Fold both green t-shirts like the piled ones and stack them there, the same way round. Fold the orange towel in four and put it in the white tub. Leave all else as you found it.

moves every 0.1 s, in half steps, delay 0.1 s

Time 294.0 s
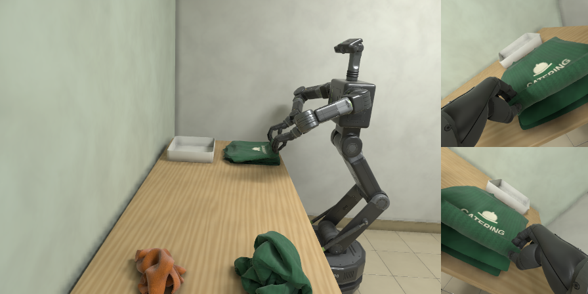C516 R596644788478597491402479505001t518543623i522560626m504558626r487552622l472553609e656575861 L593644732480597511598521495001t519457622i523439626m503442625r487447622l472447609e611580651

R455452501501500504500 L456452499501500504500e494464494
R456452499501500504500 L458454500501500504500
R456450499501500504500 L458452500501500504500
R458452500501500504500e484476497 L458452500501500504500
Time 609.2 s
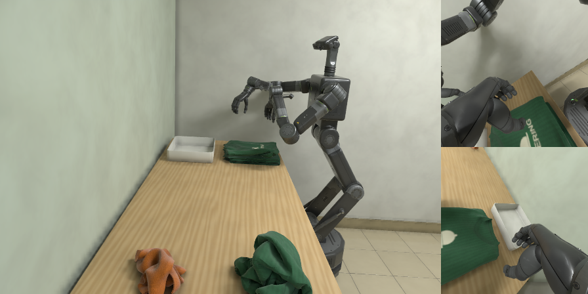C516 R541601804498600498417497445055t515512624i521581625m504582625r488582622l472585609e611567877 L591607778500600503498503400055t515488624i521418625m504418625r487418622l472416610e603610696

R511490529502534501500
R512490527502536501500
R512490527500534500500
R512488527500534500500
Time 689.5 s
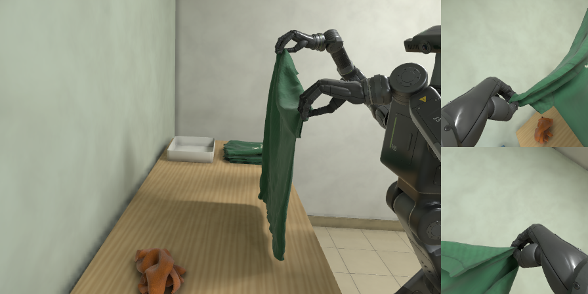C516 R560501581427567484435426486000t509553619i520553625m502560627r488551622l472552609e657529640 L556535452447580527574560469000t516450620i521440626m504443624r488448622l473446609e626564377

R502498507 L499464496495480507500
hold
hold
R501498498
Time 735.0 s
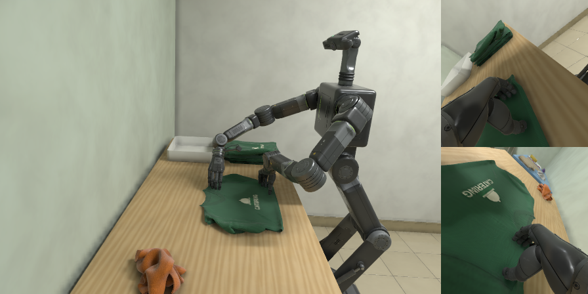C516 R506663634499600497491497400064t515507624i521586625m504586625r487587622l472588609e566585697 L568663629499600503499503400064t515493624i521414625m504414625r487414622l472411609e585605529

Rt500503500i500498500m500499500r500498500 Lt500497500i500501500m500501500r500502500
Rt500506500i500497500r500493500l500494500 Lt500493500i500503500r500506500l500506500
Rt500511500i499494500m500497500 Lt501486500i500506500m500503500
Rt501516499i499492500m500496500l500494500 Lt501480499i500510500m500505500l500505500
Rt501515499i500493500m500495500r500497500 Lt501480498i500509499m500506499r500503500l500502499
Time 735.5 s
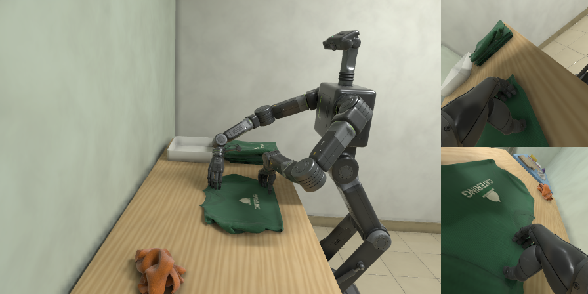C516 R506663634499600497491497400057t515511624i521582625m504584625r487581622l472583610e566585697 L568663629499600502499502400057t515489624i521417625m504415625r487419622l472417610e585605530

Rt501516498i500492499m500494499r500496500l500496500 Lt501481497i500510499m500508499r500505500l500504500
Rt500508499m500494499r500494500l500494500 Lt501490498i500507499m500507499r500507500l500507500
Rt500503500i500496500m500495500r500494500l500494500 Lt501498500m500506500r500508500l500508500
Rt500499501m500496501r500494500l500494500 Lt500503501m500504501r500507500l500507500
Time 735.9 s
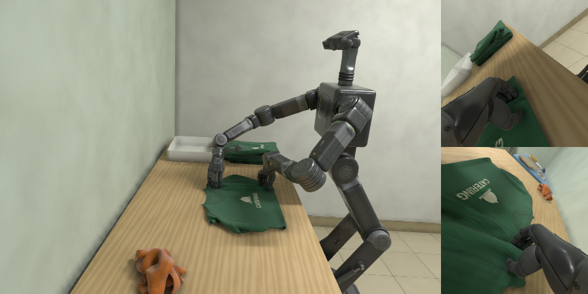C516 R506663634500600497491497400035t516526623i521574624m504578624r487575622l472577610e566586697 L568664629500600503498503400030t515471622i521427625m504424624r487425622l472423609e585605529

Rt499497501 Lt500504502r500505500l500505500
Rm500499500 Li500501500l500502500
Rt499495501i500502500m500501500r500502500l500502500 Lt500506501i500498500m500499500r500498500l500498500
Rt499491501i500505500m500502500r500507500l500507500 Lt500511501i500494501m500496500r500492500l500492500
Rt499490501i500506500m500503500r500508500l501508500 Lt500513501i500493501m500495500r500490500l500491500
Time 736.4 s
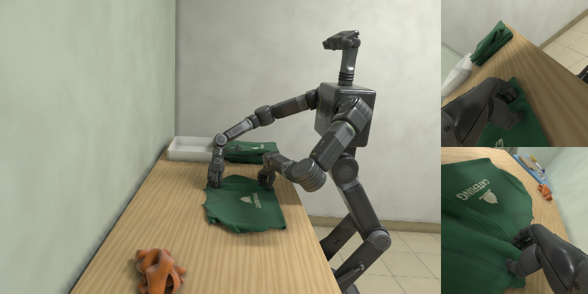C516 R506663634500600497491497400035t516525623i521573625m504576625r487571622l472573610e566586697 L568663629500600503499503400031t515473623i521428624m504426625r487430622l472428609e585605529

Rt500490500m500503500r500506500 Lt500512501i500494501l500493500
Rt500491500 Lt500511501i500495501m500497501
Rt500492500m500502500 Lt500510501i500496500
Rt500493501
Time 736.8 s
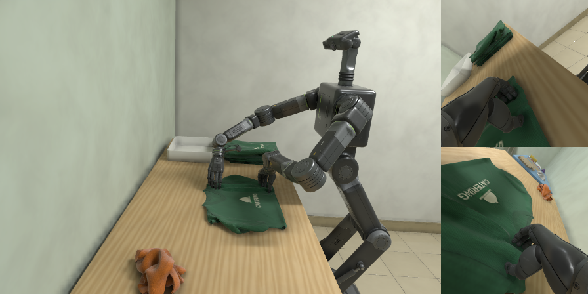C516 R506663634500600497491497400047t515517624i521579625m504579625r487579622l473581610e566586697 L568663629500600503499503400046t515482624i521422626m504421625r487421622l472419609e585605529

Rt500500501r500497500l500498500 Lt501500500i500500499r500504500l500503500
Rt501510500i500496500m500498500r500495500l500495500 Lt501492500i500504500m500502500r500506500l500506500
Rt501520497i500491499m500495499 Lt502483498i500509499m500504499
Rt502528494i500487499m500493499 Lt502475495i500513498m500506498
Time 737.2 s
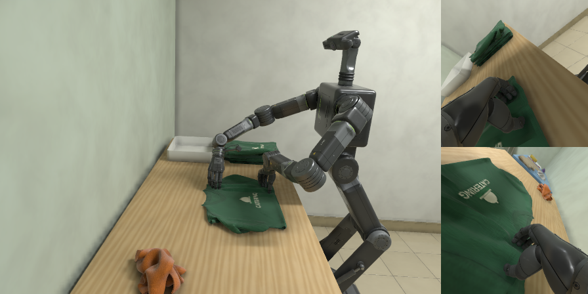C516 R506663634499600497491497400049t515515624i521578625m504580625r487577622l473579610e566585697 L568663629499600503498503400049t514485624i521421625m504421625r487423622l472421609e585605530

Rt502528492i500485498m500491499r500497500l500497500 Lt503470491i499515497m500509498r500502500l500502500
Rt501516495m500492499r500495500l500495500 Lt502481494m500508499r500504500l500504500
Rt500502501i500495500m500494500r500493500l500493500 Lt501495499i500505500m500505500r500505500l500505500
Rt499494503i500499500r500493500l500493500 Lt500505503i500502501m500503501r500506500l500506500
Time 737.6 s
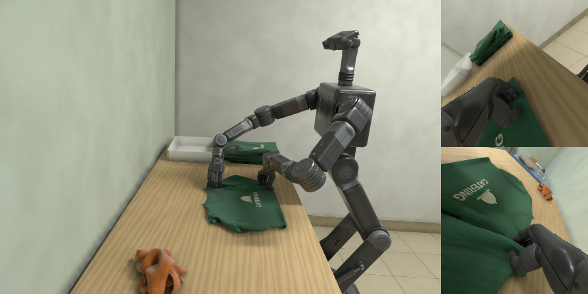C516 R506664634500600497491497400009t517543618i521565624m504571624r487572622l473574610e566586697 L568664629500600503498503400012t516458619i520434623m504429623r487428622l472426609e585605529

Rt499492504r500494500l500494500 Lt499508504i500500501r500505500
hold
Rt499492502i500503501m500500501r500501500l500501500 Lt499508502i500498500m500500501r500499500l500499500
Rt499488502i500506501m500503501r500506500l500506500 Lt499511502i501495501m500498501r500496500l500496500
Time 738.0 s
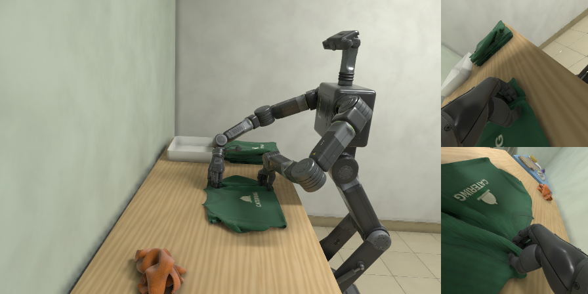C516 R506664634500600497491497400014t516537622i521564624m504568624r487565622l473566610e566586697 L568664629500600503498503400016t516464622i520435624m504431624r487434622l472431609e585605529

Rt499486502i500507501m500504501r500507500l500508499 Lt499513502i501494501r500494500l501495500
Rt499487502i500507501 Lt500512502r500496500
Rt499489502i500505501m500503501r500503500 Lt500511502i500496501m501498501
Rt500498501i500502501m500500501r500497500l500497500 Lt500505501i500500501m501501500r500502500l500501500
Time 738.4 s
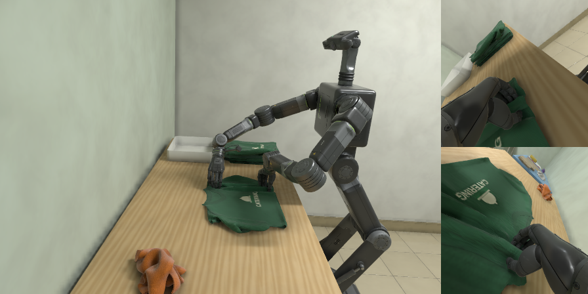C516 R506663634500600497491497400029t515526624i521570625m504571625r487571622l473573609e566586697 L568663629499600503499503400028t515473623i521430625m504430625r487428622l473427610e585605529

Rt500506500i500497500m500498500r500495500l500494500 Lt501500500m501500500r500504500l500503500
Rt501512498i500494499m500497499 Lt501494499i500503499m500502499r500506500l500505500
Rt501514497i500493499m500496499r500497500 Lt501489498i500505498m500503499
Rt501516496i500492498m500495499r500497500l500498500 Lt502484496i499507498m500504499l500503500
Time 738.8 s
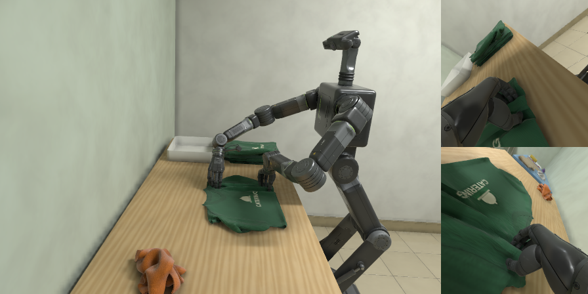C516 R506663634500600497491497400027t515528624i521569625m504570625r487567622l473569609e566585697 L568663629499600503499503400029t515474624i521430626m505430625r487432622l473429610e585605529

Rt501512496i500493498m500495499l500498500 Lt502478493i499511498m500506499
Rt501514495i500491498m501494499r500497500l500497500 Lt504472488i499515496m500509498r500501500l500502500
Rt501513495i500491498m501494499 Lt503476489i500515495m500509497r500502500l500503500
Rt502519491i499487496m500493498r500498500l500498500 Lt503479490i500515495m500508498r500504500l500504500
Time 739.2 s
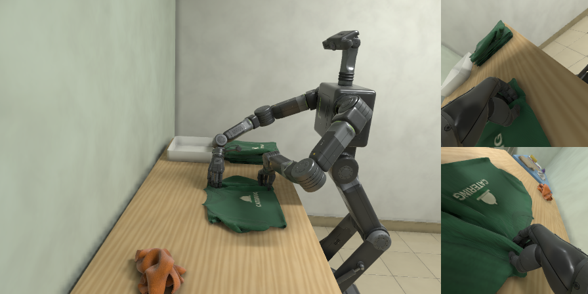C516 R506664634500600497491497400007t516542620i521563624m504566624r487564622l472566609e566586697 L568664629500600503498503400006t516457619i520437624m504435624r487434622l473432610e585605529

Rt502520491i499486496m500493498r500497500l500497500 Lt503481491i500516495m500508498
Rt503523488i499484494m500492497r500497500 Lt503479489i499517494m500509497r500504500l500503500
Rt503523487i499483494m500491497r500497500l500497500 Lt503478489i499518494m500510497r500504500l500503500
Rt503524486i499482493m500491497r500497500l500498500 Lt503478488i499519493
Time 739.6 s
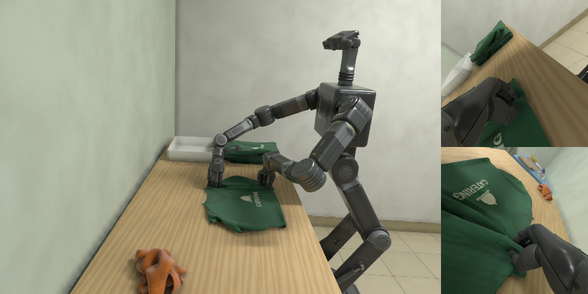C516 R506664634500600497491497400003t516544620i521562624m504563624r487562622l472563609e566586697 L568663629500600503499503400003t516455620i521437624m504437624r487437622l473436610e585605529

Rt503524487 Lt503477488r500504499l500502500
Ri500481493m501491497l500499500 Li500520492m501510496l500502500
Rt504525486r500497499l500499500
R502500501502500501500m501490497l500498500 Lt503476487
Ri500480493 Li499520493m500510496
Rt503526486 Lr501503500
